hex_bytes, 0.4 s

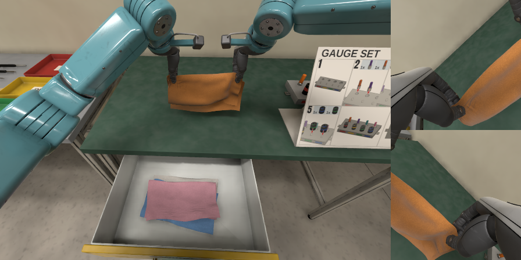R 129 278 455, 0 100 0, 0 0 100, 1, tips 16 42 122, 20 57 125, 4 57 125. L -64 278 453, 0 100 0, 1 0 -100, 0, tips 14 -41 123, 17 -56 124, 5 -55 124. Base. Head 0 49. Camera 1310, 0 75 66, 100 0 0

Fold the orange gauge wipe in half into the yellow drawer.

80A7A5891800800800FFF8008008008008008008008008007F885A88E800800800FFF800800800800800800800800800800800800800800
